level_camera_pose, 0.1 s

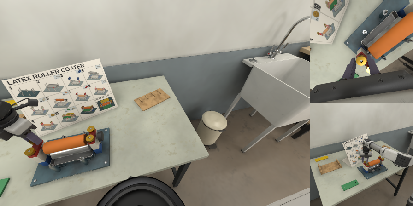R -474 442 237, 0 100 0, 97 0 -26, 33. Base. Head -15 45. Camera 580, 0 71 71, 100 0 0
R381611309500600500597500474033 B500500500 E500500

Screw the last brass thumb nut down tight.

R381611309500600500600500506018
